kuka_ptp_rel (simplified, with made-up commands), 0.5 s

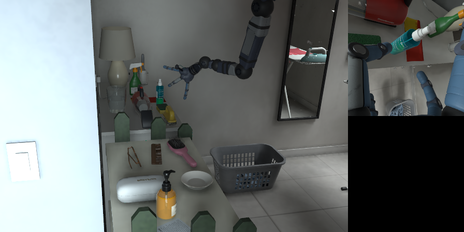R joints 63 8 90 -29 -44 94, 343 -409 1040, 63 -48 -61, -61 -80 0, 68, tips 0 -42 147, 112 0 132, 0 42 147, -114 0 129. Torso joints 596. Base. Camera 816 1721 1668, -21 -91 -36, -98 21 2

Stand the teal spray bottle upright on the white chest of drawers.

PTP_REL {A1 3.04, A2 -4.22, A3 7.00, A4 -4.38, A5 -0.50, A6 2.18}
GRIP(69.0)
